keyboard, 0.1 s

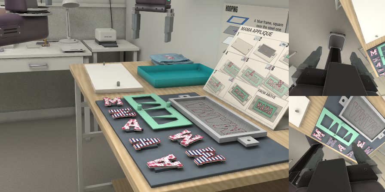R 26 133 968, 0 100 0, 91 0 -42, 94. L -418 58 1310, 0 100 0, 91 0 -42, 94. Base. Camera 386, 1 32 95, 100 -3 0

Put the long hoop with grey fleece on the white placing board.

B 5 -5 2.0
